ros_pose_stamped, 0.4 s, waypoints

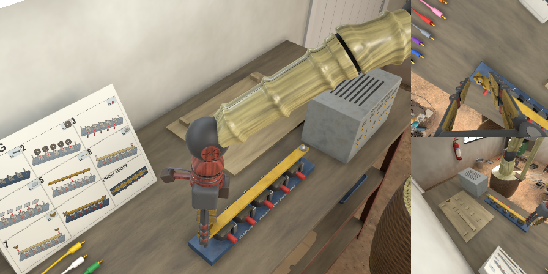R 354 580 950, 1 1 -100, 75 -66 1, 48. Base. Camera -99 910 1740, 60 -44 -67, -59 -81 0
pose: {position: {x: 0.3537, y: 0.5804, z: 0.9495}, orientation: {x: -0.911, y: -0.412, z: -0.008, w: 0.001}}
gripper: {position: 0.0483}
base: {forward: 0.0000, left: 0.0000, turn_left: 0.000}

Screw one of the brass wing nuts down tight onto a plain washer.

pose: {position: {x: 0.3535, y: 0.5800, z: 0.9500}, orientation: {x: -0.909, y: -0.418, z: -0.008, w: 0.002}}
gripper: {position: 0.0093}
base: {forward: 0.0000, left: 0.0001, turn_left: 0.000}
